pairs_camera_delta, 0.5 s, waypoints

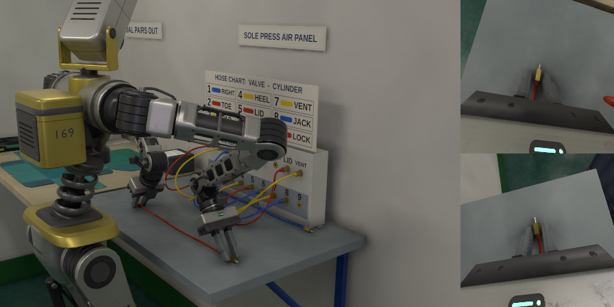R 1 265 1379, 35 90 -25, -79 15 -59, 20. L -304 165 1762, -37 66 65, 79 -14 59, 24. Base. Camera 617, 1 -97 -25

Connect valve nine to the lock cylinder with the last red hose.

R: position x=+1 y=-16 z=-2 rotation rx=+0.7 ry=-1.0 rz=-0.3 grip=-20 | L: position x=+0 y=-11 z=-3 rotation rx=-0.3 ry=+1.1 rz=+0.0 grip=-24 | base forward=+0 left=+0 turn_left=+0.0
